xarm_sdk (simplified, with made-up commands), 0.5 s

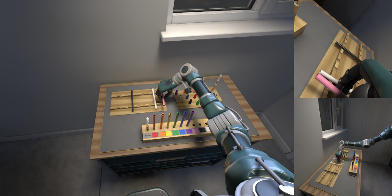R 605 -201 78, 4 5 -100, 13 99 6, 6, tips 15 36 124, 23 58 126, 6 58 125, -10 41 57, -22 41 52. Base. Head -10 52. Camera 129 -17 716, 60 -11 -79, -17 -98 0
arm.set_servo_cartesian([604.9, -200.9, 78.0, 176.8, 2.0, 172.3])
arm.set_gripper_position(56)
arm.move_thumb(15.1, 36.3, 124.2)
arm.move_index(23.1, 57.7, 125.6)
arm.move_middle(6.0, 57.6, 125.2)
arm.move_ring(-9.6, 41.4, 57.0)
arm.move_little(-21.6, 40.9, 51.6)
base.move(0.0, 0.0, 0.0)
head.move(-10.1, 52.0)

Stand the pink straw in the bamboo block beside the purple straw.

arm.set_servo_cartesian([561.4, -229.4, 115.1, 168.3, -15.4, 162.6])
arm.set_gripper_position(0)
arm.move_thumb(16.3, 49.2, 119.8)
arm.move_index(22.0, 50.9, 123.4)
arm.move_middle(5.6, 51.1, 122.5)
arm.move_ring(-10.6, 42.4, 56.0)
arm.move_little(-21.3, 41.1, 51.2)
base.move(0.0, -0.1, 0.0)
